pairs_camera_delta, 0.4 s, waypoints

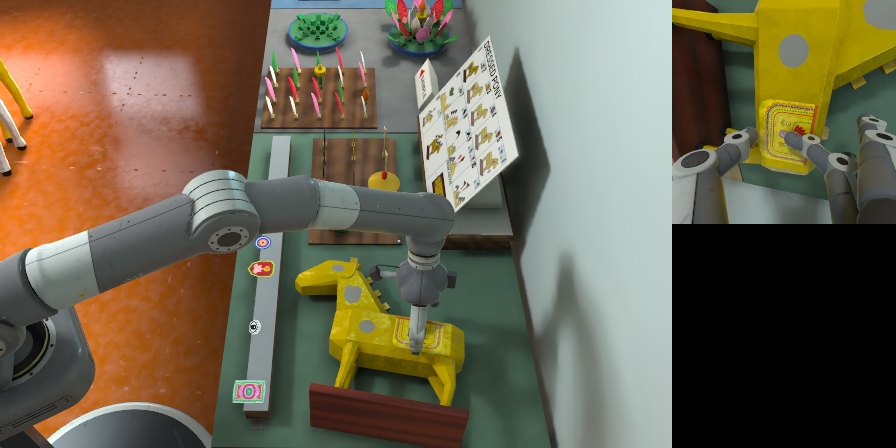R 168 214 1316, 1 82 57, 17 -56 81, 34, tips 0 -47 176, 30 103 174, 0 11 175, -30 94 176. Base. Camera 1266, -1 -63 -78

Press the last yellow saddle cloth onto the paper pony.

position x=-8 y=-22 z=-16 rotation rx=+0.3 ry=+2.0 rz=+0.7 grip=-6 thumb thumb_x=+0 thumb_y=+14 thumb_z=+0 index index_x=+0 index_y=+21 index_z=-17 middle middle_x=+0 middle_y=+7 middle_z=+3 ring ring_x=+0 ring_y=+30 ring_z=-19 | base forward=+0 left=+0 turn_left=+0.0
